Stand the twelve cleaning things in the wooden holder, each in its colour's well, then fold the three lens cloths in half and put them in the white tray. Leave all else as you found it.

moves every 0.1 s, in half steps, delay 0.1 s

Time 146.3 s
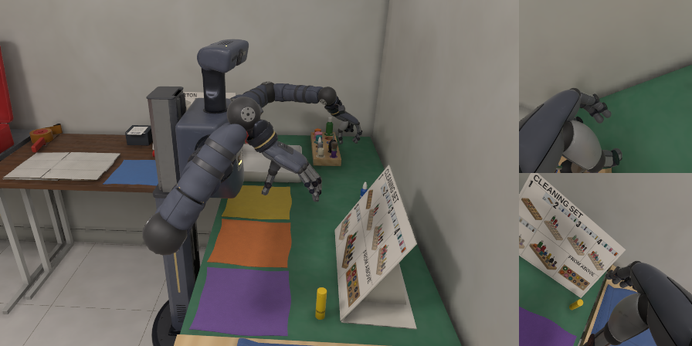C527 R522624468500600500600500493096t515488623i521606624m504606625r487607622l472604602e453634439 L595671660500600500403500474049t515485625i523421626m506422625r490460566l479461559e510632708

L512506410500514500500e555500468
L511506411500514500500e554500466
L511506411500514500500e553502465
L513506412500514500500e554502459
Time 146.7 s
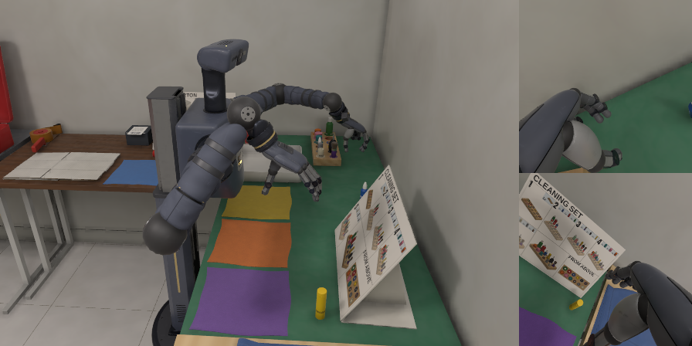C527 R522624468500600500600500493096t515488623i521606624m504606625r487607622l472604602e453634439 L598672640500600501401500484049t515485625i523421626m506422625r490460566l479461559e522632701

L513506412500514500500e554502455
L513506412499516498500e550502452
L513508412499516498500
L512514417500516500500
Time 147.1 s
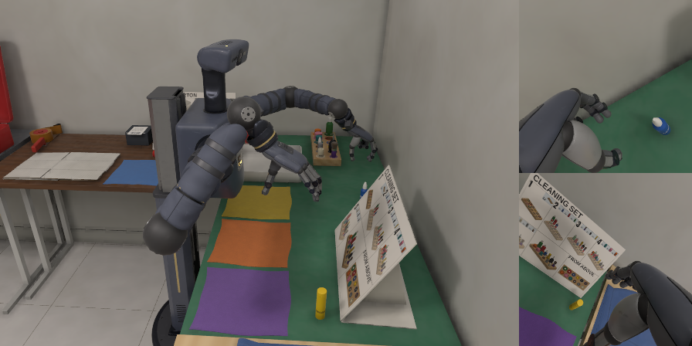C527 R522624468500600500600500493096t515488623i521606624m504606625r487607622l472604602e453634439 L601673621500600501400500495049t515485625i523421626m506422625r490460566l478461559e534632691

L508522425500514500500
L507532445500510500500
L504540471498508501500
L502540492
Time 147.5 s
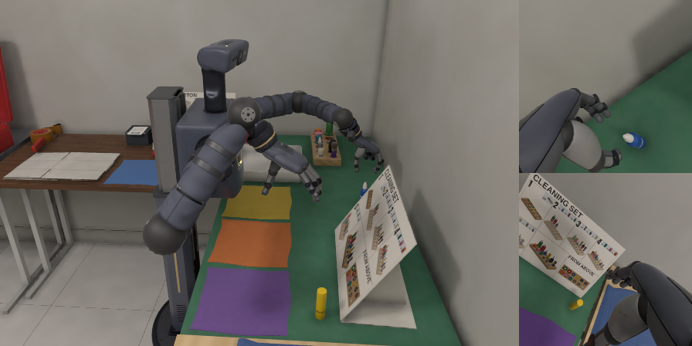C527 R522624468500600500600500493096t515488623i521606624m504606625r487607622l472604602e453634439 L603679607499600501400499505049t515485625i523421626m506422625r490460566l479461559e543635681

L500530500499502498500
L498518501499502498500
hold
L500502500
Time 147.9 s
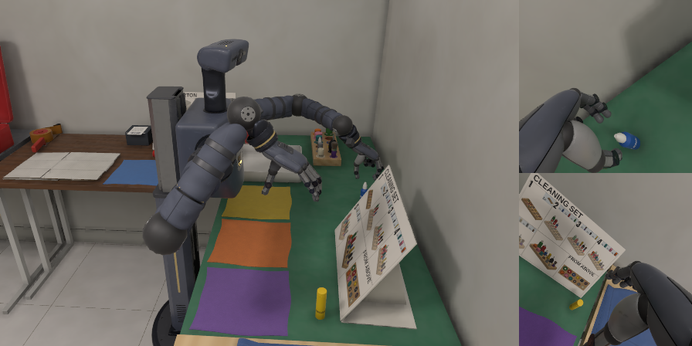C527 R522624468500600500600500493096t515488623i521606624m504606625r487607622l472604602e453634439 L603684607500600500400500507049t515485625i523421626m506422625r490460566l479461559e543638681

hold
hold
L498512501e500498500
L498526501
L501538502
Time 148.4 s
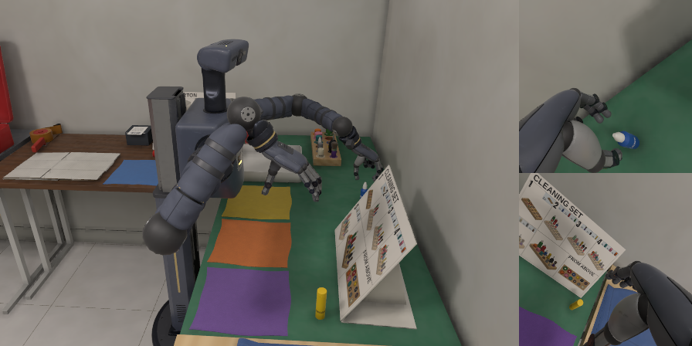C527 R522624468500600500600500493096t515488623i521606624m504606625r487607622l472604602e453634439 L603686607500600500400500507049t515485625i523421626m506422625r490460566l479461559e542638681

L501546502
L500548500
L498544501
L500534500
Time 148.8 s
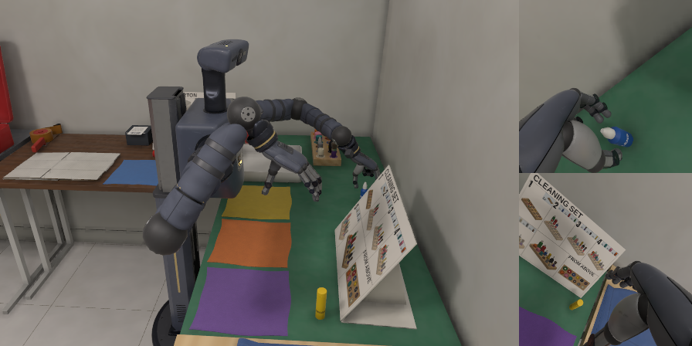C527 R522624468500600500600500493096t515488623i521606624m504606625r487607622l472604602e453634439 L603696607500600500400500507049t515485625i523421626m506422625r490460566l479461559e542642681

L500526500
hold
L498504501
hold
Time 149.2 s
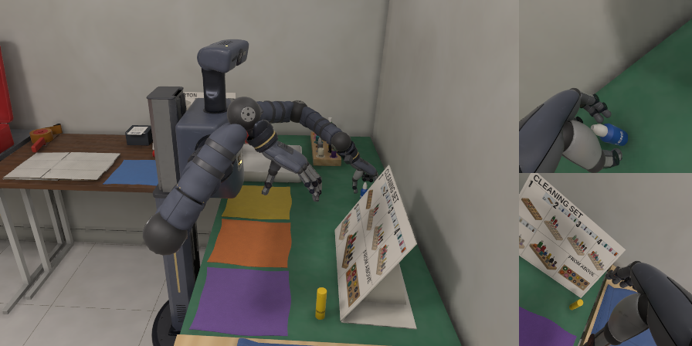C527 R522624468500600500600500493096t515488623i521606624m504606625r487607622l472604602e453634439 L603700607500600500400500507049t515485625i523421626m506422625r490460566l479461559e542645681

hold
Lt500496500i500504500m500504500
Lt500495500i500505500m500505500
Lt500495500i500506500
L500500500t500495500i500506500m501505500
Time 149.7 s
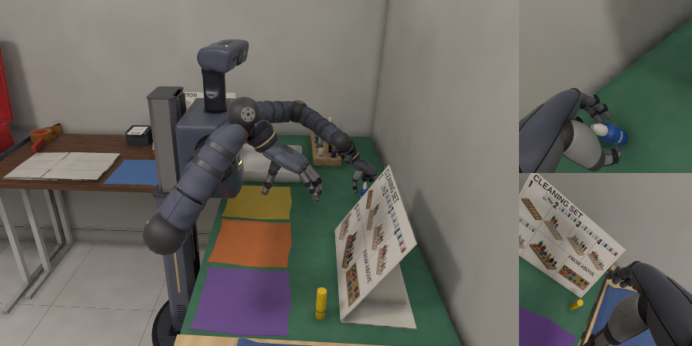C527 R522624468500600500600500493096t515488623i521606624m504606625r487607622l472604602e453634439 L603700607500600500400500507041t515482625i523425626m506426625r490460566l479461559e542645681

Lt500495500i500506500m501505500
Lt500495500i500506500m500505500
Lt500495500i500506500m500505500
Lt500495499i500506499m500505500
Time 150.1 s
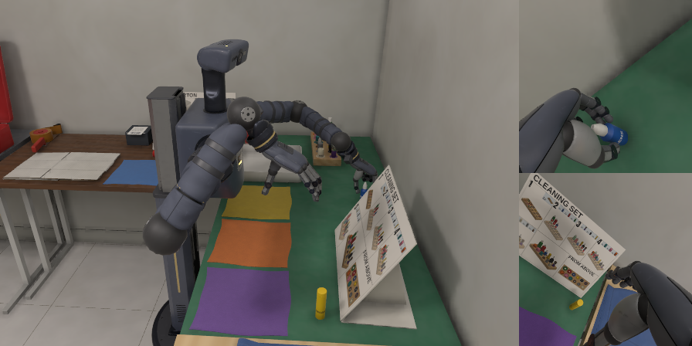C527 R522624468500600500600500493096t515488623i521606624m504606625r487607622l472604602e453634439 L603700607500600500400500507029t515476625i523432626m506431625r490460566l479461559e542645681

Lt500494499i500507499m500505500
Lt500499500i500504500m500505500
Lt500498500i500501500m500501500
Lt501492498i500502499m500502499r500500498l500500499
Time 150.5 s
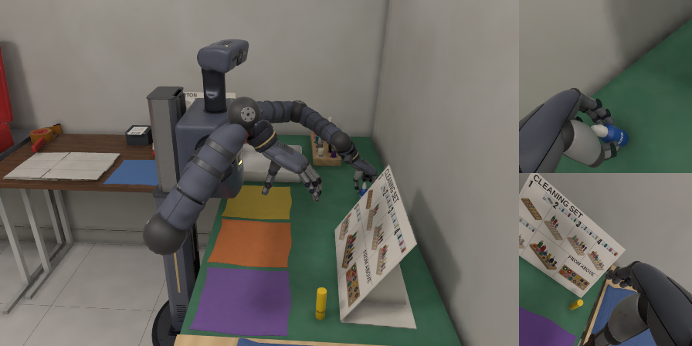C527 R522624468500600500600500493096t515488623i521606624m504606625r487607622l472604602e453634439 L603700607500600500400500507023t515474625i524437626m507436626r490460566l479461559e542645681

Lt501487497i499504498m500503498r500500497l501500497
Li499505498m499504498r500500497
Lt501488497i499507498m499506498r500500497l501499497
Lr500500497
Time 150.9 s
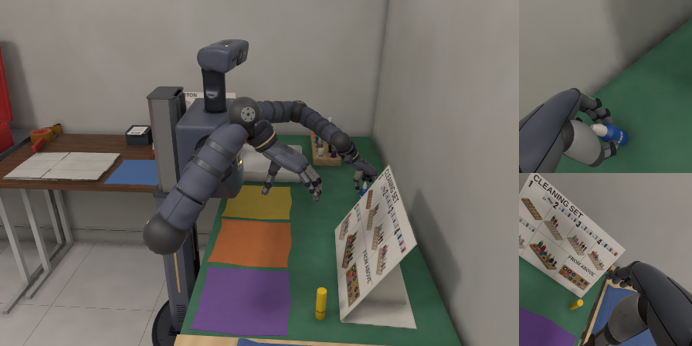C527 R522624468500600500600500493096t515488623i521606624m504606625r487607622l472604602e453634439 L603701607500600500400500507021t515472624i524436625m506435625r490460563l479461556e542645681

Lm500506498r500500497l500500498
Lr500500497l500500498
hold
L500498500r500499497l500499498
L500488500
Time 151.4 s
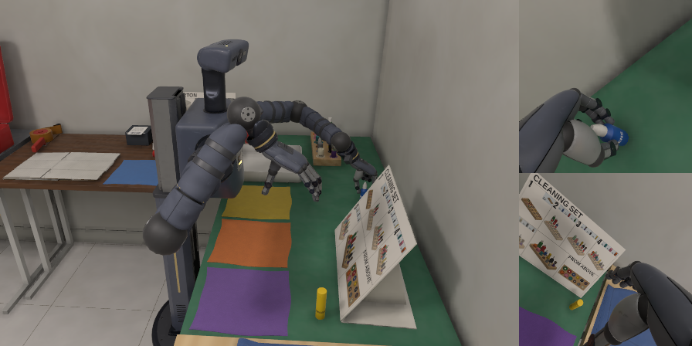C527 R522624468500600500600500493096t515488623i521606624m504606625r487607622l472604602e453634439 L603701607500600500400500507021t515472624i524437625m506436625r491460559l479460553e542645681

L500476500
L500462500r499499499l500499499e502476503
L500450500
L500436500
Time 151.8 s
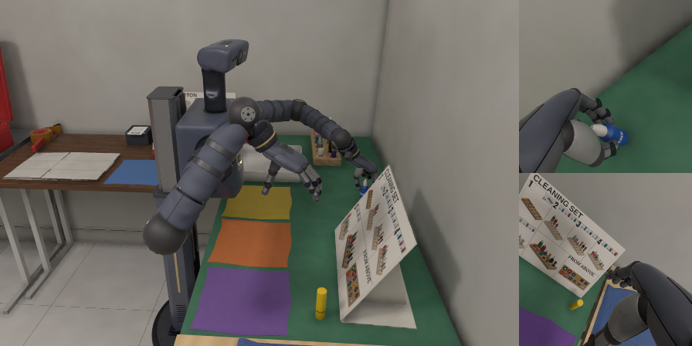C527 R522624468500600500600500493096t515488623i521606624m504606625r487607622l472604602e453634439 L603696607500600500400500507021t515472624i524437625m506436625r490459557l478459552e542643681

L499424503r500498499l500500499
L498414518500498500500
L497416538500496500500
L496434565500490500500e472466540
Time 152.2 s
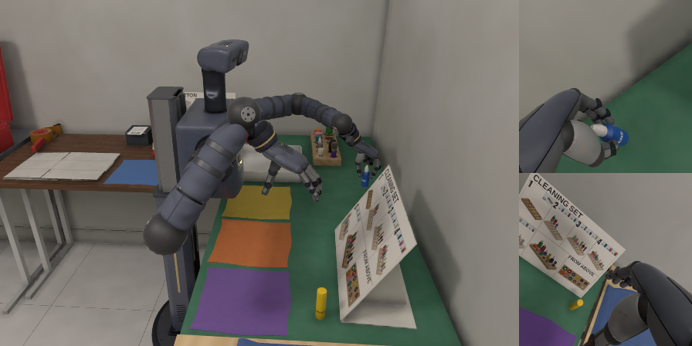C527 R522624468500600500600500493096t515488623i521606624m504606625r487607622l472604602e453634439 L603680608500600500400500506021t515472624i524437625m506436625r490457556l478458551e542636683

L494458588500486500500
L492476599501484502500
L491484602501484502500
L493484601500484500500
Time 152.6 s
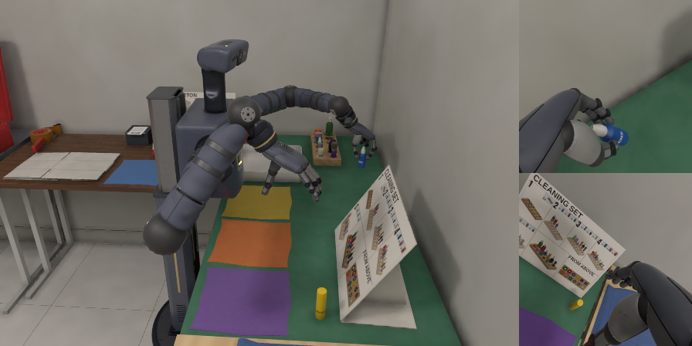C527 R522624468500600500600500493096t515488623i521606624m504606625r487607622l472604602e453634439 L602670625500600500400500497021t515472624i524437625m506436625r490457556l478458551e533632693

L492486604500484500500
L492486604500484500500
L491486602500486500500e439494538
L491486602500486500500e442488532
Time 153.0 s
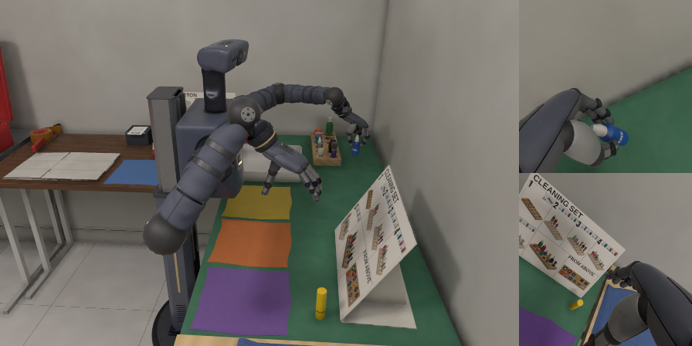C527 R522624468500600500600500493096t515488623i521606624m504606625r487607622l472604602e453634439 L600667648500600500401500485021t515472624i524437625m506436625r490457556l478458551e520632703

Re497498499 L493486601500484500500
L491488602500484500500
L491488602500484500500
L489492603501484502500
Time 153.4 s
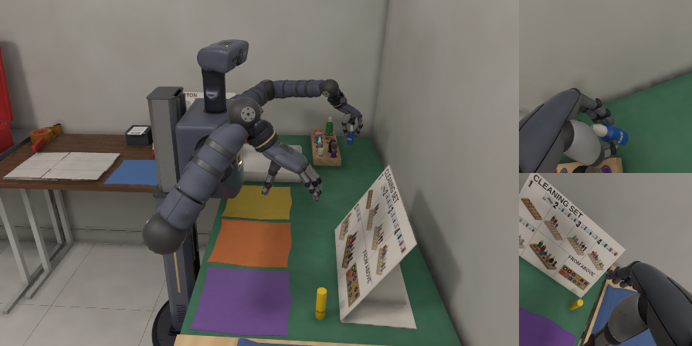C527 R522624468500600500600500493096t515488623i521606624m504606625r487607622l472604602e453634439 L598664669500600500403500474021t515472624i524437625m506436625r490457556l478458551e508630709

L489496603503484501500
L489498603502486499500
L489498603500486500500
L487500603500486500500
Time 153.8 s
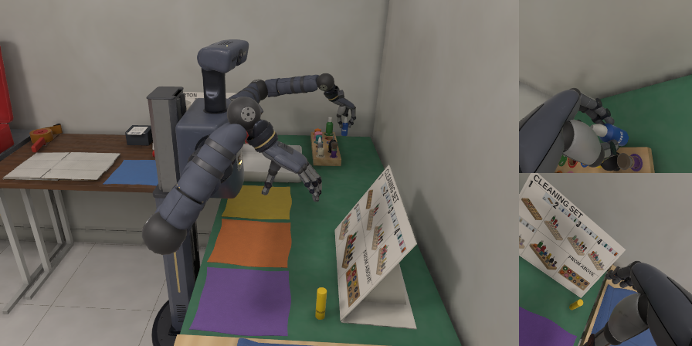C527 R522624468500600500600500493096t515488623i521606624m504606625r487607622l472604602e453634439 L595663692500600500407500464021t515472624i524437625m506436625r490457556l478458551e498631712

L487502603502486499500
L487502603502484499500
L488502602500484500500
L487504603500486500500
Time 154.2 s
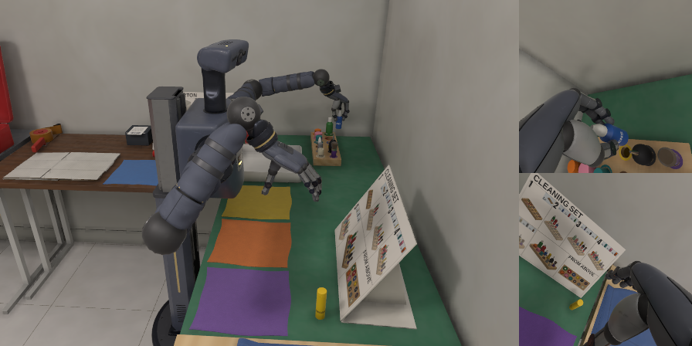C527 R522624468500600500600500493096t515488623i521606624m504606625r487607622l472604602e453634439 L592663714500600500411500454021t515472624i524437625m506436625r490457556l478458551e492631714

L488512597502486499500
L491538576502488499500
L494566552500492500500
L496580527
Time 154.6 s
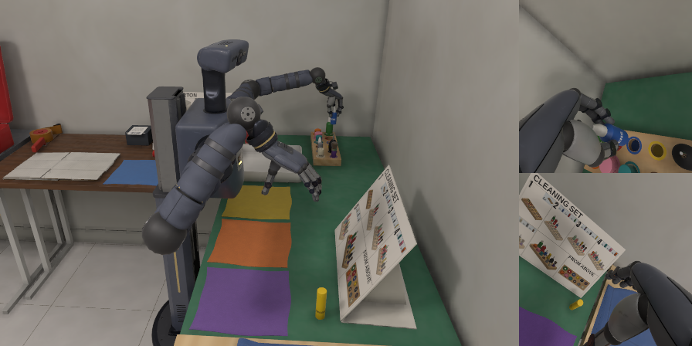C527 R522624468500600500600500493096t515488623i521606624m504606625r487607622l472604602e453634439 L589667734500600500417500445021t515472624i524437625m506436625r490457556l478458551e490631714

L498578508
L501566497
L501552497
L501538497
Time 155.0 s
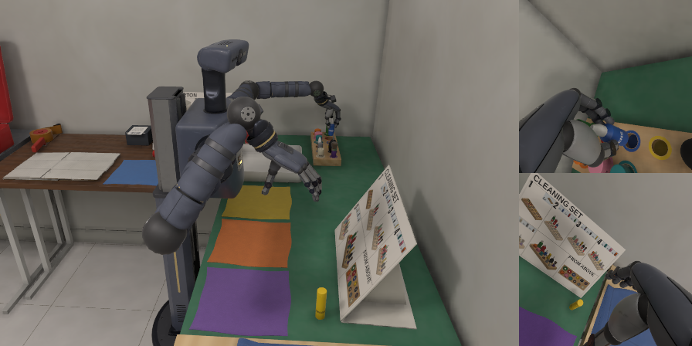C527 R522624468500600500600500493096t515488623i521606624m504606625r487607622l472604602e453634439 L589683738500600500417500444021t515472624i524437625m506436625r490457556l478458551e489633714

L500526500
L500514500
hold
hold
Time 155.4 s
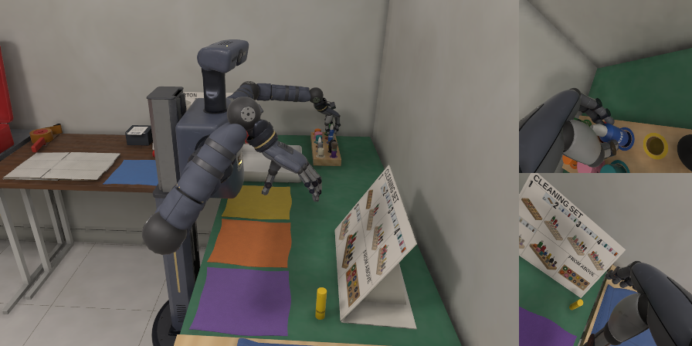C527 R522624468500600500600500493096t515488623i521606624m504606625r487607622l472604602e453634439 L589690737500600500417500444021t515472624i524437625m506436625r490457556l478458551e489633714

hold
hold
L500504500
L501510502
L501512502
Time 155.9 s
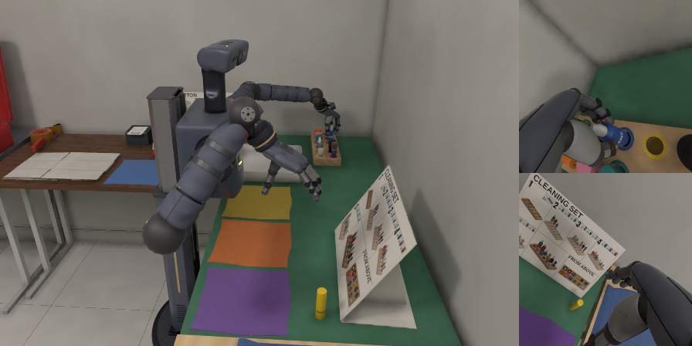C527 R522624468500600500600500493096t515488623i521606624m504606625r487607622l472604602e453634439 L589690737500600500417500444021t515472624i524437625m506436625r490457556l478458551e489633714

L500512500
L498514501
L498514501
L500512500
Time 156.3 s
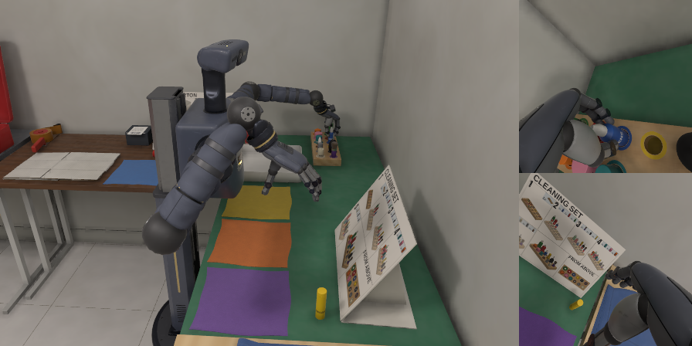C527 R522624468500600500600500493096t515488623i521606624m504606625r487607622l472604602e453634439 L589693738500600500417500444021t515472624i524437625m506436625r490457556l478458551e489633714

L502512499
L500512500
L498512501
hold
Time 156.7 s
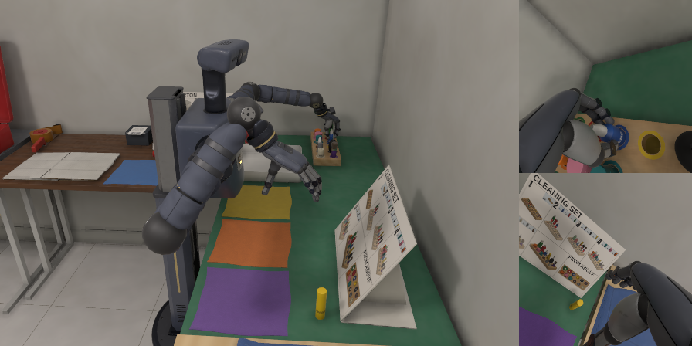C527 R522624468500600500600500493096t515488623i521606624m504606625r487607622l472604602e453634439 L589696738500600500417500444021t515472624i524437625m506436625r490457556l478458551e490634714

hold
hold
Lt501494499i499503499m500503499
Lt501500500i500501500m500501500
Lt500501500i500498500m500498500
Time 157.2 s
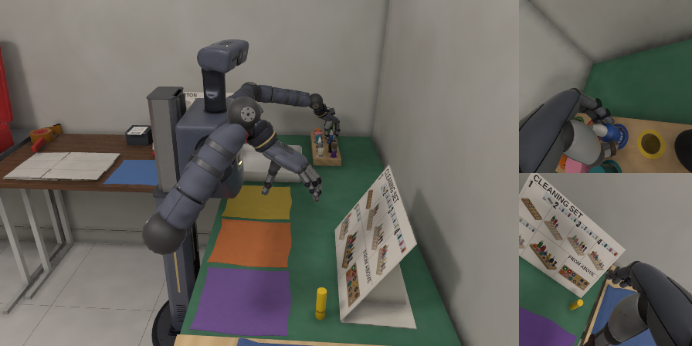C527 R522624468500600500600500493096t515488623i521606624m504606625r487607622l472604602e453634439 L589697738500600500417500444022t515473624i524437625m506436625r490457556l478458551e490634714

Lt500502500i500497500m500497500
Lt500503500i500496500m500496500
Lt500507500i500492500m500492500r500501502l500501501
Lt500514500i500484500m500485500r500503503l501503503
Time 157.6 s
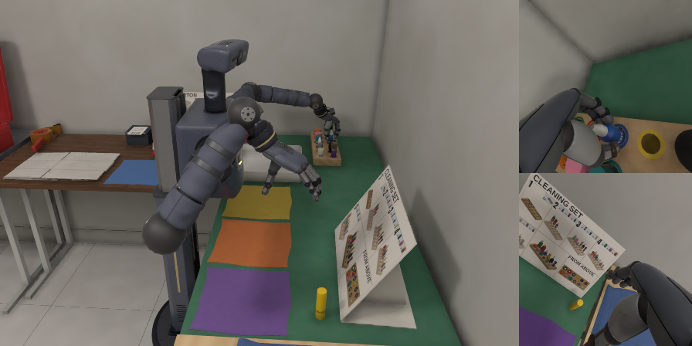C527 R522624468500600500600500493096t515488623i521606624m504606625r487607622l472604602e453634439 L589696738500600500417500444028t515476625i524433625m506432625r490457556l478458551e490634714

Lr500501505l501502505
Lr500501503
Lr500500502l500500502
Lr500500502l500499503
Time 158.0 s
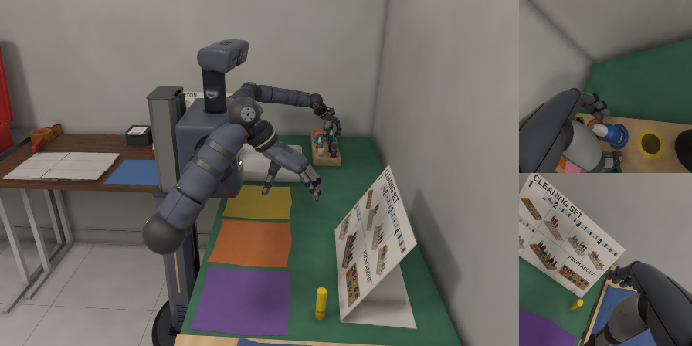C527 R522624468500600500600500493096t515488623i521606624m504606625r487607622l472604602e453634439 L589696738500600500417500444056t515489625i524418625m506418625r490459561l478461555e490634714

Lr500500502
Lr500500502l500500503
Lr500500502
L500496500r500500502
L499486498r500500502l501500501
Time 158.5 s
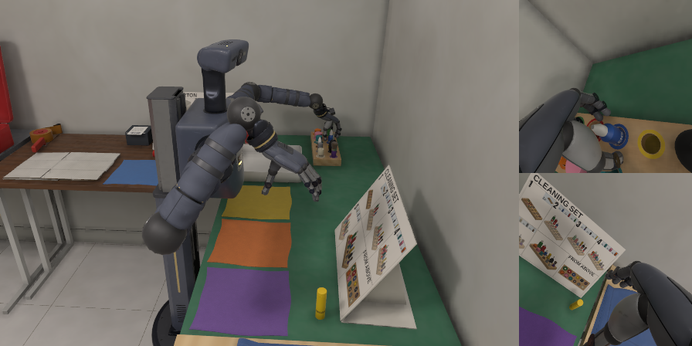C527 R522624468500600500600500493096t515488623i521606624m504606625r487607622l472604602e453634439 L589696738500600500417500444056t515489625i524418625m506418625r490459564l478461559e490634714

L499472498
L500458500r500501501
L502444499
L502432499
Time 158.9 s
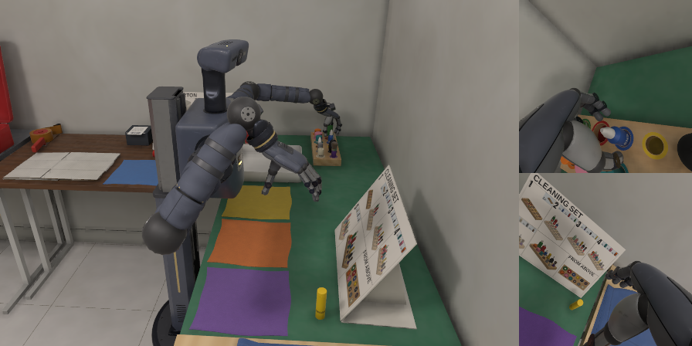C527 R522624468500600500600500493096t515488623i521606624m504606625r487607622l472604602e453634439 L589690738500600500417500444056t515489625i524418625m506418625r490460566l479461560e489633714

L491428501500498500500
L473430503501492502500
L450446504501484502500
L427470506501476502500
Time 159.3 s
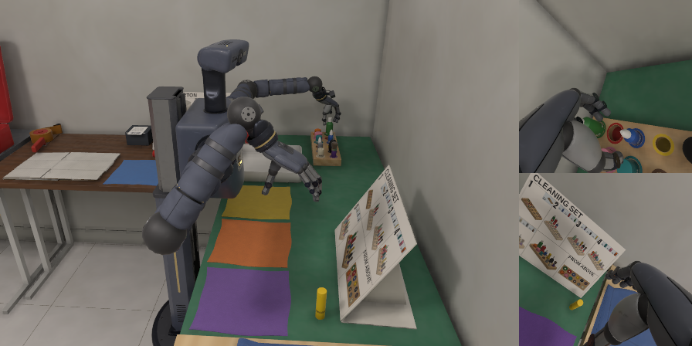C527 R522624468500600500600500493096t515488623i521606624m504606625r487607622l472604602e453634439 L585675738500600501420500440056t515489625i524418625m506418625r490460566l479461560e487632715

L412488508502470503500
L409494508502468503500
Re498500501 L409496508502470503500e434508498
L409494508501470504500e436514497
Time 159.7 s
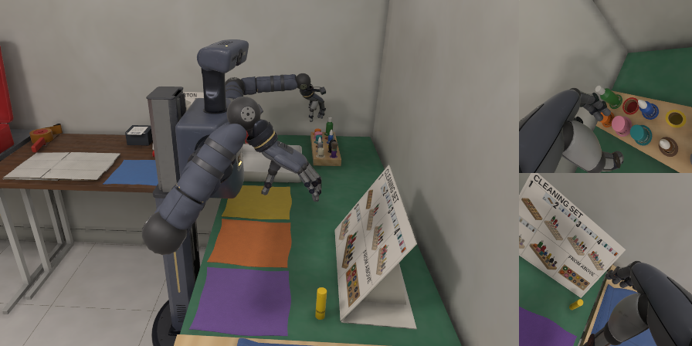C527 R522624468500600500600500493096t515488623i521606624m504606625r487607622l472604602e453634439 L569672739498600502432500426056t515489625i524418625m506418625r490460566l479461560e473629715

L409494508501470504500
L409496508502470503500
L408498506502470503500
L410496505501470504500
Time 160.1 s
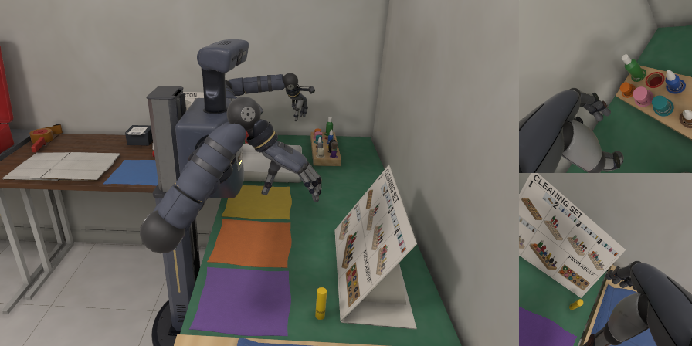C527 R522624468500600500600500493096t515488623i521606624m504606625r487607622l472604602e452633440 L547671741496600503453500412056t515489625i524418625m506418625r490460566l479461560e458630713

L411498507501470504500e446502483
L411500507501470504500e446502481
L410500505501472504500e444498477
L410500505499472506500e443498476
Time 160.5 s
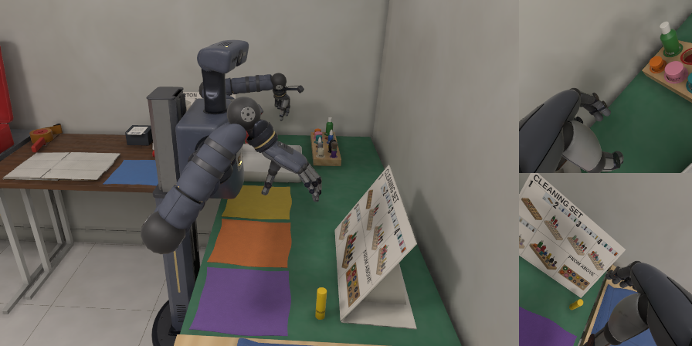C527 R522624468500600500600500493096t515488623i521606624m504606625r487607622l472604602e452634439 L527671742492600502474500403056t515489625i524418625m506418625r490460566l479461560e445630709

L410500505499472506500e446496473
L410502505501472504500e447494471
L410504505501470504500e448500469
L410506505501470504500
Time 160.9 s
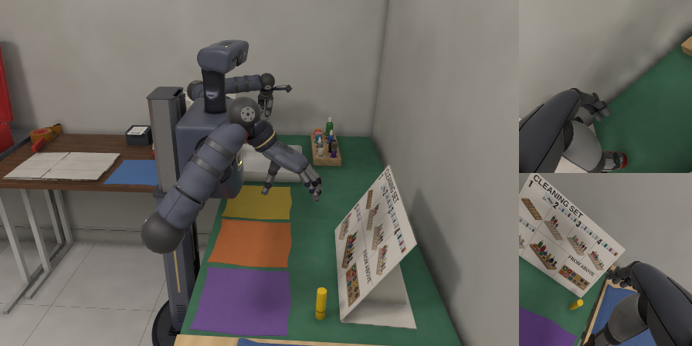C527 R522624468500600500600500493096t515488623i521606624m504606625r487607622l472604602e452634439 L510671742490599501492500400056t515489625i524418625m506418625r490460566l479461560e433629703

L417508505499472506500
L428508504501474504500
L446518502499480503500
L463530503499490503500
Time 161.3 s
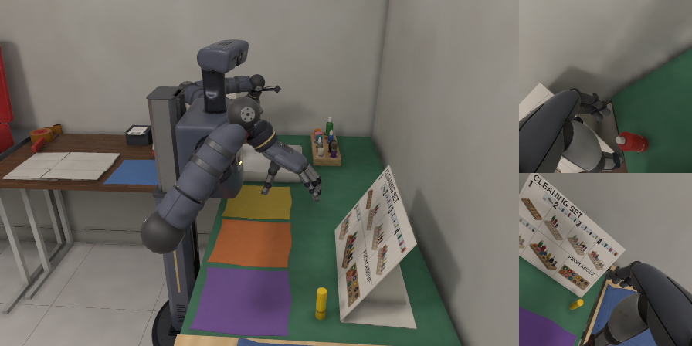C527 R522624468500600500600500493096t515488623i521606624m504606625r487607622l472604602e452633440 L490672743487599498515500401056t515489625i524418625m506418625r490460566l479461560e424629697

L479534502500496500500
L493530500500498500500
L500518500
L503508501
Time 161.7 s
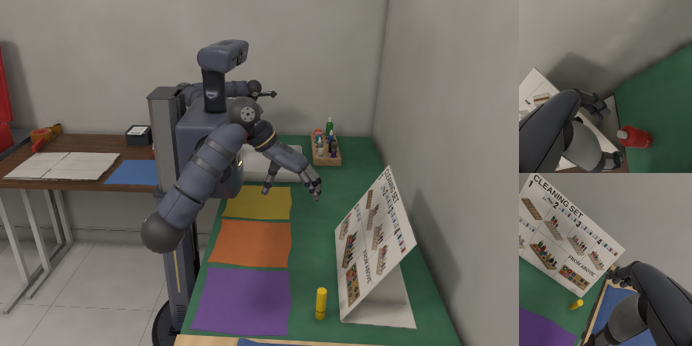C527 R522624468500600500600500493096t515488623i521606624m504606625r487607622l472604602e452633440 L486679743486599497519500402056t515489625i524418625m506418625r490460566l479461560e420629694

L500502500
hold
hold
L500510500e497510499
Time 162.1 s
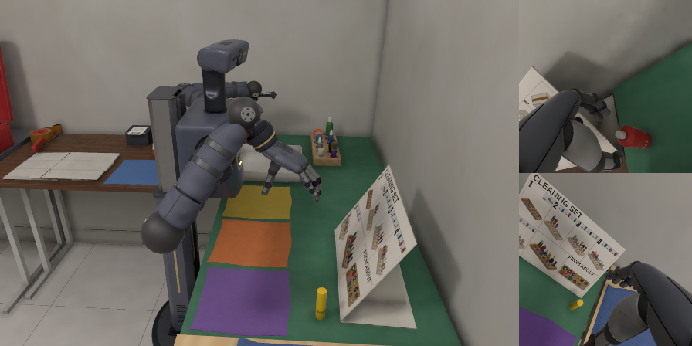C527 R522624468500600500600500493096t515488623i521606624m504606625r487607622l472604602e452633440 L487679743486599497519500402056t515489625i524418625m506418625r490460566l479461560e421629694

L502524499
L500534500
L500540500
L500540500
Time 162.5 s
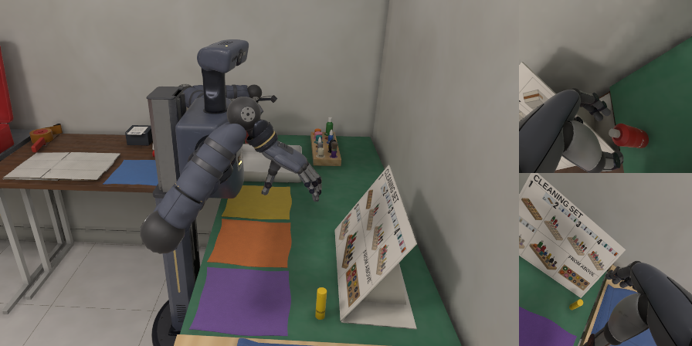C527 R522624468500600500600500493096t515488623i521606624m504606625r487607622l472604602e452633440 L486685743486599497519500402056t515489625i524418625m506418625r490460566l479461560e421631694

L500536500
L501530502
L500520500
L500510500
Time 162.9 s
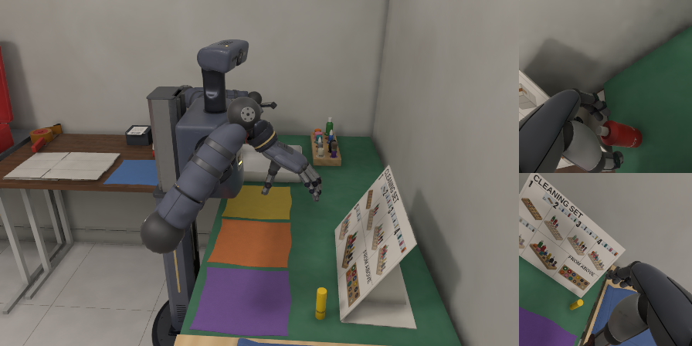C527 R522624468500600500600500493096t515488623i521606624m504606625r487607622l472604602e452633440 L487692743486599497519500402056t515489625i524418625m506418625r490460566l479461560e421632695

hold
L500500500
hold
Lt500496500i500504500m500504500
Lt500495500i500505500m500505500
Lt500495500i500505500m500505500
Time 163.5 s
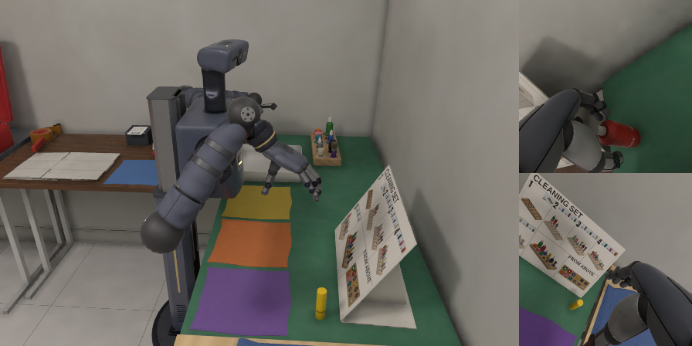C527 R522624468500600500600500493096t515488623i521606624m504606625r487607622l472604602e452633440 L487693743486599497519500402055t515488625i524418625m506418625r490460566l479461560e421632695

Lt500496500i500505500m500505500
Lt500496500i500505500m500505500
Lt500496500i500505500m500505500
Lt500496500i500505500m500505500
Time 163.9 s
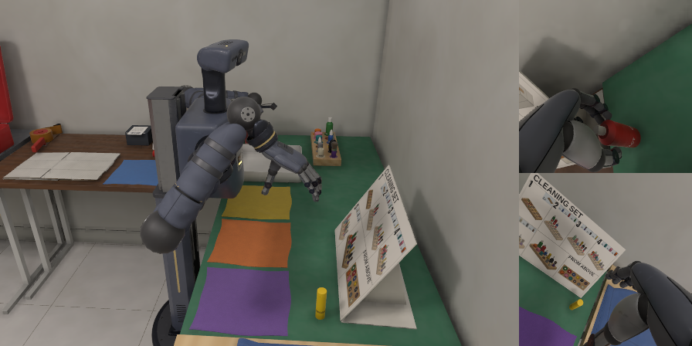C527 R522624468500600500600500493096t515488623i521606624m504606625r487607622l472604602e452633440 L487693743486599497519500402044t515483625i524424625m506424625r490460566l479461560e421632695

Lt500496500i500505500m500505500
Lt500495500i500505500m500505500
Lt499500500i500505500m500501500
Lt500496499i500501500m500502499
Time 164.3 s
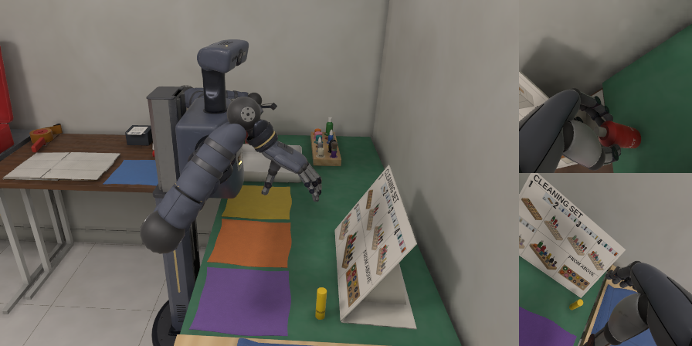C527 R522624468500600500600500493096t515488623i521606624m504606625r487607622l472604602e452633440 L487693743486599497519500402034t515479625i524431626m506430626r490460566l479461560e421632695

Lt501491498i499502499m500504498r500499498l500500498
Lt501488498i499503499r500500497
Lr500500497l501500497
Lt501489498i500506499m500506499r500500497
